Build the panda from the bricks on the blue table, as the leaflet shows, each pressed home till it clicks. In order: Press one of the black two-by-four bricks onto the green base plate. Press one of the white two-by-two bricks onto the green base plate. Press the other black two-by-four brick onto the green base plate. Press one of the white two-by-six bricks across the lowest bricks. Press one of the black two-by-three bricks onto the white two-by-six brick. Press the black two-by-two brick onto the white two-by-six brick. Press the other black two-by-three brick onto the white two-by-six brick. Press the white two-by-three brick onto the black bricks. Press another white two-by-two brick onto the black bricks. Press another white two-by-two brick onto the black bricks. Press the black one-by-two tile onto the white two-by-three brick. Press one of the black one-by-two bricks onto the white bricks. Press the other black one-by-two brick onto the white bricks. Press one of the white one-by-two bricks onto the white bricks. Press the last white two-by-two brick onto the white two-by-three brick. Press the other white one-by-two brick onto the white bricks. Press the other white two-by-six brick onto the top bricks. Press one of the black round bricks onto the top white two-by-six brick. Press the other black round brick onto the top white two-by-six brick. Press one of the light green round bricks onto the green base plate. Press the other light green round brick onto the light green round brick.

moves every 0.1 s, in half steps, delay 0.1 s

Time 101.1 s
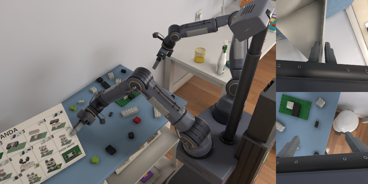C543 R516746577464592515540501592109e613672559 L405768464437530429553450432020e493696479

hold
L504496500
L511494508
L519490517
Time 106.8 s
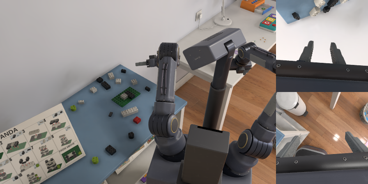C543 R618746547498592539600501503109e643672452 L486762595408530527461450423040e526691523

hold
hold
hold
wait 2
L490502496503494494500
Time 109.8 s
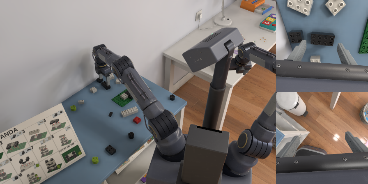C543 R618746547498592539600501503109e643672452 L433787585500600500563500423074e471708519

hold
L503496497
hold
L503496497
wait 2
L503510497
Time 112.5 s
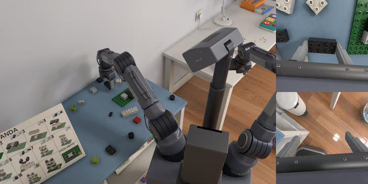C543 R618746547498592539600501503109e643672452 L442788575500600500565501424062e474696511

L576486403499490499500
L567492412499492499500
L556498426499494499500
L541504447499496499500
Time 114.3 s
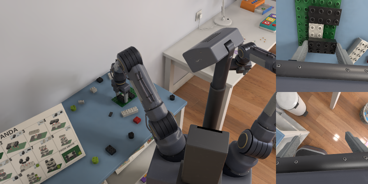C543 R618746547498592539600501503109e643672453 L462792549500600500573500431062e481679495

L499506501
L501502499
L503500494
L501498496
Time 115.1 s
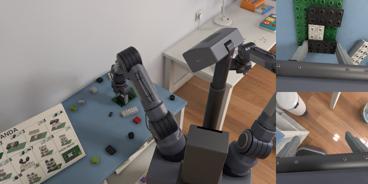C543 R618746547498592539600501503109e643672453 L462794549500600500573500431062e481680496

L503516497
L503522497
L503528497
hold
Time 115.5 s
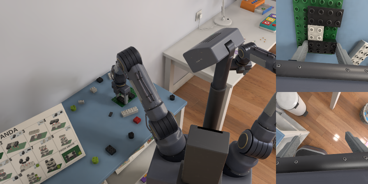C543 R618746547498592539600501503109e643671453 L462795549500600500573501431062e480681497

L501524496
hold
hold
L501510496
L500500497500500500510
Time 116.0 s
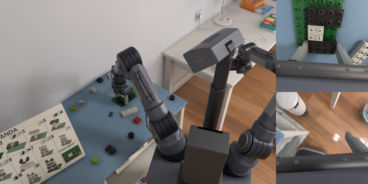C543 R619746547498592539600501503109e643672453 L462795549500600500573500431062e480681497

L501498496
hold
hold
L500496500
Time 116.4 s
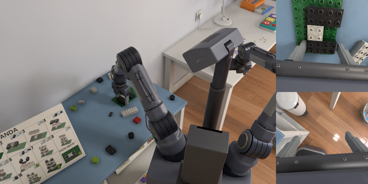C543 R618746547498592539600501503109e643672453 L462795549500600500573500431072e480681496

hold
L501496499
L500484497
L501470496500502500496
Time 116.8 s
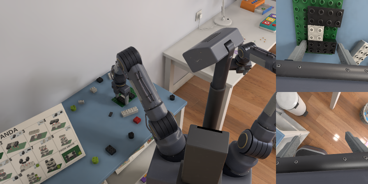C543 R618746547498592539600501503109e643672453 L462795549500600500573500431072e480681496

L507454487500508500500
L517448472500516500486
L532460442501528501500
L546480416500536500479
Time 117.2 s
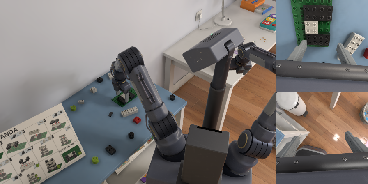C543 R618746547498592539600501503109e643672453 L464786545500600500567500426072e483676490

L546496413500538500500
L539506423500532500477
L527512448500522500500
L517514469499512499500
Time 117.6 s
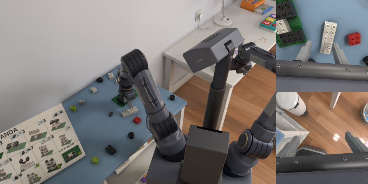C543 R618746547498592539600501503109e643672453 L473785528500600500547501412049e487670477

L507510487
L501504496500502500500
hold
hold
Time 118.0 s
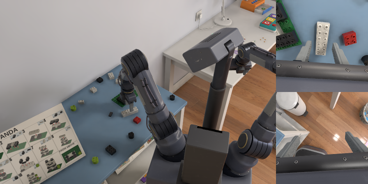C543 R618746547498592539600501503109e643672453 L474787526500600500543500410049e487670475

hold
hold
hold
L499500499
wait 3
L501510499
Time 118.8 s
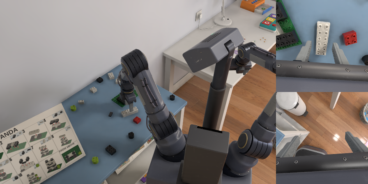C543 R618746547498592539600501503109e643672453 L474787526500600500543500410049e487670476

L501522499
L500532497
L500534497
L500528497
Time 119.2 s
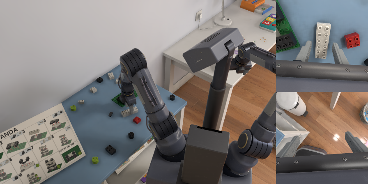C543 R618746547498592539600501503109e643672453 L474793526500600500543500410049e485672480

L501522499
L501512499
L501504499500500500460
L500498497500500500460
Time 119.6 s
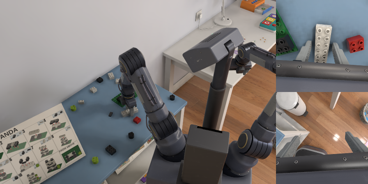C543 R618746547498592539600501503109e643672453 L474797526500600500543500410049e484673483

L499498499500500500460
L500498500500500500460
L501498499500500500469
L501498499
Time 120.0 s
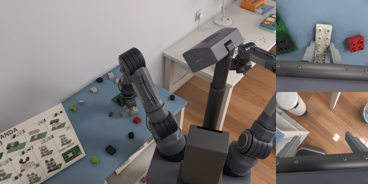C543 R618746547498592539600501503109e643672453 L474797526500600500543500410030e484673483

L500496497
L500482500500498500500
L499464504500494500500
L494442523501486501500
L486432545500476500500
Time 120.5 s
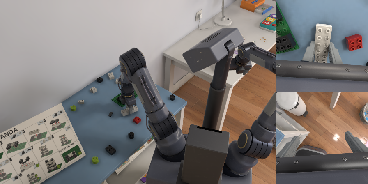C543 R618746547498592539600501503109e643672453 L474793527500600500545500411030e485672481

L476446581500470500500
L468474606500466500500
L467498611500468500500
L471508592500472500500
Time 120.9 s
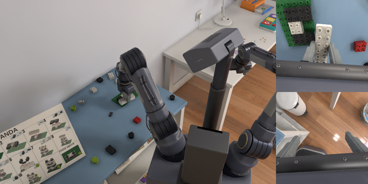C543 R618746547498592539600501503109e643672453 L469783542500600500562500421030e485673485

L479514561501482501500
L490516535501490501500
L497510514
hold
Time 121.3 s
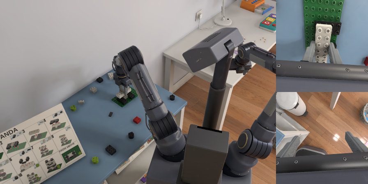C543 R618746547498592539600501503109e643672453 L465786557500600499572499431030e482680497

hold
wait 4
L501496499
hold
hold
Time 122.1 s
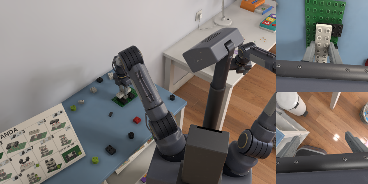C543 R618746547498592539600501503109e643672453 L465786557500600500573500431030e482680497

hold
L500508497
L501516496
L500514494
L499506496
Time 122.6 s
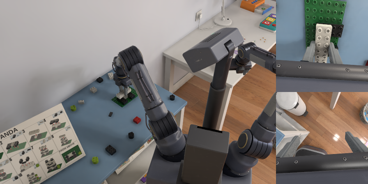C543 R618746547498592539600501503109e643672453 L465788557500600500573500431030e482681498

L500502497
L504500499
L503500500
hold
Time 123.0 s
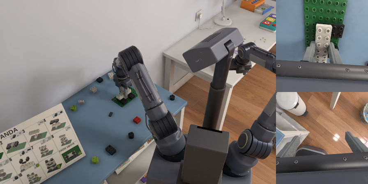C543 R618746547498592539600501503109e643672453 L465789557500600500573500431030e482681499

L499500499
L500500497
L500508497
L500518497
L500524497
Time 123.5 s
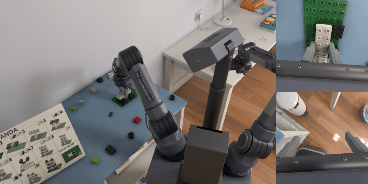C543 R618746547498592539600501503109e643671453 L465789557500600500573500431030e482681499

L500532497
L500538497
L500542497
hold
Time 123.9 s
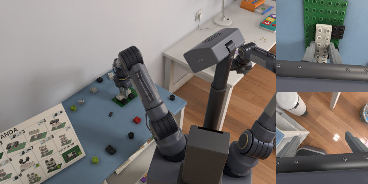C543 R619746547498592539600501503109e643671453 L465790557499600500573500431030e482682500

hold
hold
L501518496
L501502496499500499510
L501498496
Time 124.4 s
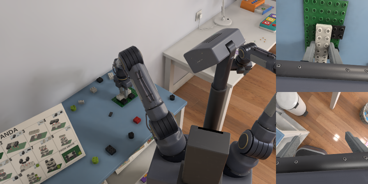C543 R619747547498592539600501503109e643672453 L465790557499600500573501431030e482682500

hold
hold
hold
L501498499
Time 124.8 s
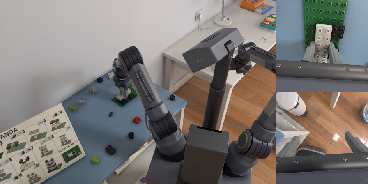C543 R618746547498592539600501503109e643672453 L465790557500600500573500431030e482681499

hold
hold
L500496497
L500480497
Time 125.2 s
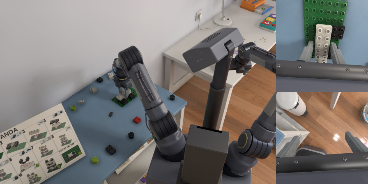C543 R618746547498592539600501503109e643672453 L465790557500600500573500431040e482681499

L500464494500498500500
L498456476500488500500
L494454449500476500503
L491468418501458501500
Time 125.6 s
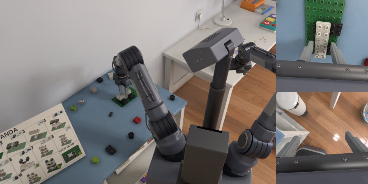C543 R618746547498592539600501503109e643672453 L464785555500600499575500434040e483679495

L487484397500444500500
L485496378500438500500
L482502373500440500504
L482506364500442500500
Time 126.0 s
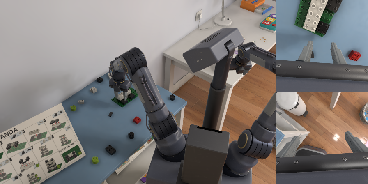C543 R618746547498592539600501503109e643672453 L462780536500600500593500464043e486672480

L482506364500442500500
L482506364499444499500
L482506367499444499503
L482506364500442500500
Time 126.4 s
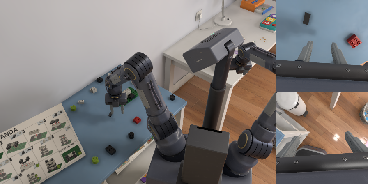C543 R618746547498592539600501503109e643672453 L458782508500600501600500505044e492667465

L482504364499442501500
L484506369497442500500e534492483
L484508374499442499500
L484510391500448500500
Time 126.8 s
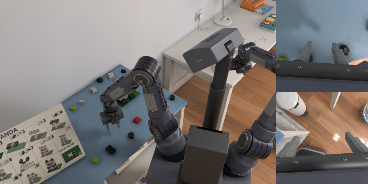C543 R618746547498592539600501503109e643672453 L455783480500600500589500546047e499665456

L488512415499458501503
L491514438497472500500
L493516459497484500500
L496510479
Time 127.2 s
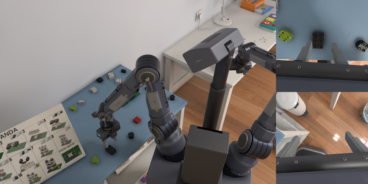C543 R618746547498592539600501503109e643672453 L452786462500600501570500571047e500665458

L499504493500498500503
L501500499500500500500
hold
hold
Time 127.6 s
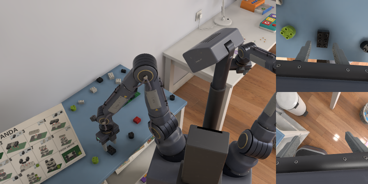C543 R618746547498592539600501503109e643672453 L452787459500600500568500573050e498665460

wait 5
L500500500
hold
hold
L499500499
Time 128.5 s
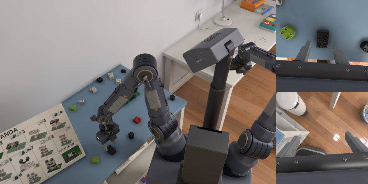C543 R618746547498592539600501503109e643672453 L452787460500600500568500573050e498665460

hold
L500502500
L501512501
L501522501
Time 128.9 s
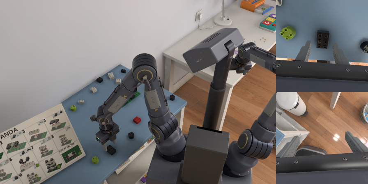C543 R618746547498592539600501503109e643672453 L451788460500600500568500573050e497665461

L500530500
L501532499
L501530499
L501522499
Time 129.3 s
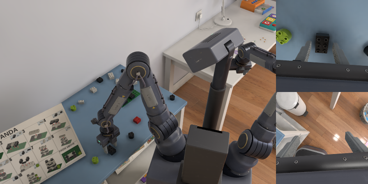C543 R618746547498592539600501503109e643672453 L451794460500600500568500573050e491668467

L500512497
L500504497501500501460
L501500499501500501460
L501498499500500500460
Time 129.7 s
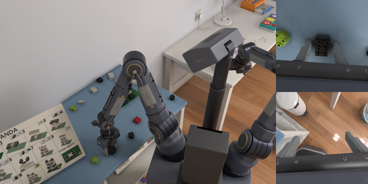C543 R618746547498592539600501503109e643672453 L451797460500600500568500573050e487669472

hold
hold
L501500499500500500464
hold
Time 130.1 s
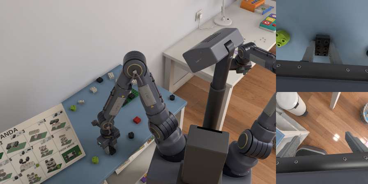C543 R618746547498592539600501503109e643672453 L451797460500600500568500573030e487669472

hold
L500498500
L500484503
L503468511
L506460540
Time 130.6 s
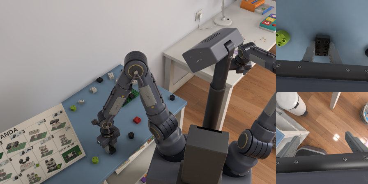C543 R618746547498592539600501503109e643672453 L451795461500600500568500573030e489669470

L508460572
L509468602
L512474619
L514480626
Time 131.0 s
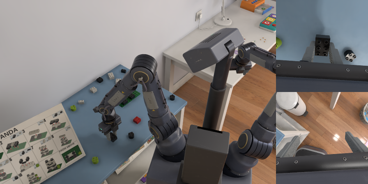C543 R618746547498592539600501503109e643672453 L453787477500600499568501573031e496666460

L515482630
L515484630
L514486626
L515486624
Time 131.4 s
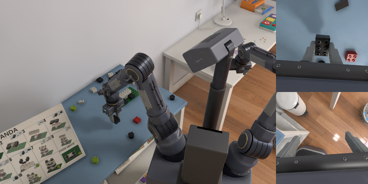C543 R618746547498592539600501503109e643672453 L456784504500600499568501573030e492667464

L514484626503502500500
L514484626
L514486623
L513490612
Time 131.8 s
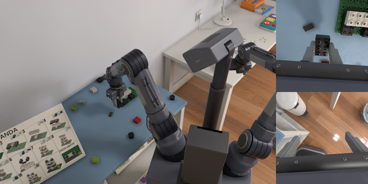C543 R618746547498592539600501503109e643672453 L459781531500600500569500572030e487670476

L511496598
L507504566
L504508538
L502506516
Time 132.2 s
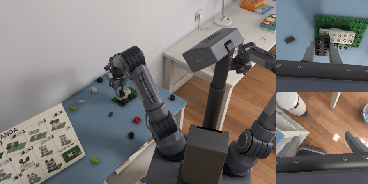C543 R618746548498592539600501503109e643672453 L461781549500600500569500572030e484675489

hold
hold
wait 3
L501496496
hold
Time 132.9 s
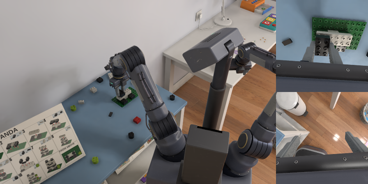C543 R618746547498592539600501503109e643672453 L461782550500600500569500572030e484676491

L500496497
hold
L500498497
L500500497
L501506496
L503514497
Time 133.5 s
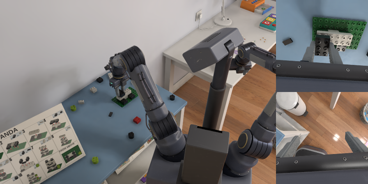C543 R618746547498592539600501503109e643672453 L461781550500600500569500572030e484676491

L501512499
L500508500
L500502497
L499500496
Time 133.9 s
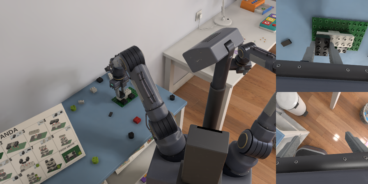C543 R618746547498592539600501503109e643672453 L461784550500600500569500572030e484677492

L501500496
L503502497
L504510499
L503518497
